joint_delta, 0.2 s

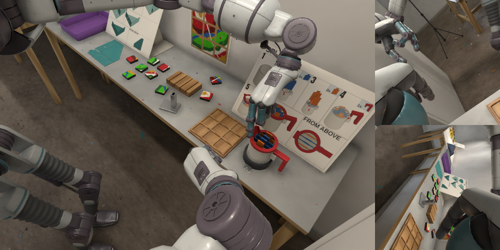R joints 60 56 -35 114 113 -67 -107, 620 -151 235, 50 51 -70, -66 75 8, 25, tips 21 26 153, 22 90 155, 9 55 93. L joints 109 26 -91 69 126 -80 -100, 778 21 200, 11 -13 -99, 71 70 -1, 75, tips 21 7 153, 21 -123 155, 9 -54 93. Torso joints 482. Base. Camera 526 -451 746, 3 65 -76, 100 -5 0

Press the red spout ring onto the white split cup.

done
